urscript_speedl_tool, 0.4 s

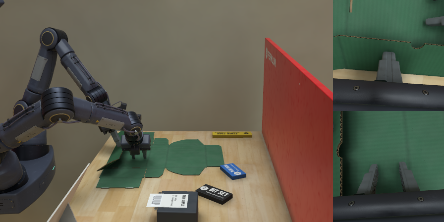R -135 631 1476, 4 81 58, 100 -1 -6, 35. L -225 609 1558, 35 94 -3, -6 -1 -100, 0. Base. Camera 649, -1 29 96, 100 4 0

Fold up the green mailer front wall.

speedl(in_tool([-0.001, 0.000, 0.000, 0.00, 0.00, 0.00]), a=5) # right
rq_move(172) # right
speedl(in_tool([0.001, -0.010, 0.006, 0.00, 0.00, 0.00]), a=5) # left
rq_move(255) # left
set_base([0.000, 0.000, -0.002])
